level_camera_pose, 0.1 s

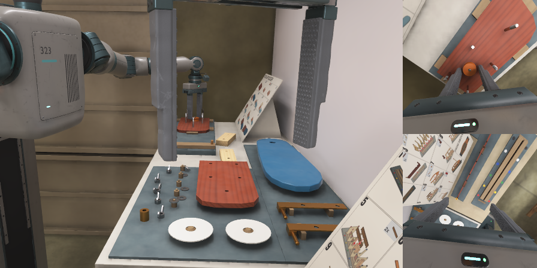R 38 77 292, 0 100 0, -94 0 -33, 128. L -29 311 1626, 0 100 0, -67 0 -74, 53. Base. Camera 360, 0 24 97, 100 -2 0
R510519323500600500406500467128 L493578656500600500433500426053 B500500500

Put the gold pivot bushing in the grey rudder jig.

L493565654500600500433500425053
